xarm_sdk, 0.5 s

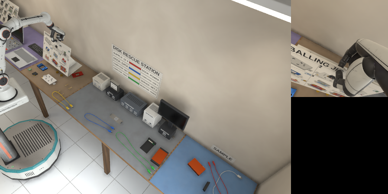R 667 240 315, -25 -1 -97, 97 0 -25, 0, tips 25 54 155, 27 73 156, 9 64 89, -14 61 79, -31 59 72. Base. Camera -26 -1554 1550, 52 44 -73, 72 -68 11
arm.set_servo_cartesian([666.5, 240.0, 314.7, -165.8, 0.4, 90.3])
arm.set_gripper_position(0)
arm.move_thumb(24.5, 54.3, 154.6)
arm.move_index(27.1, 72.7, 156.3)
arm.move_middle(9.2, 63.6, 88.8)
arm.move_ring(-14.0, 61.3, 79.3)
arm.move_little(-31.1, 59.2, 72.0)
base.move(0.0, 0.0, 0.0)

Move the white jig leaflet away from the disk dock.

arm.set_servo_cartesian([685.5, 318.1, 294.6, -165.7, -0.2, 90.8])
arm.move_thumb(29.4, 81.3, 137.5)
arm.move_index(32.2, 49.2, 138.3)
arm.move_middle(9.2, 63.7, 88.7)
arm.move_ring(-14.4, 60.9, 79.4)
arm.move_little(-30.4, 58.9, 72.6)
base.move(0.0, 0.1, 0.0)
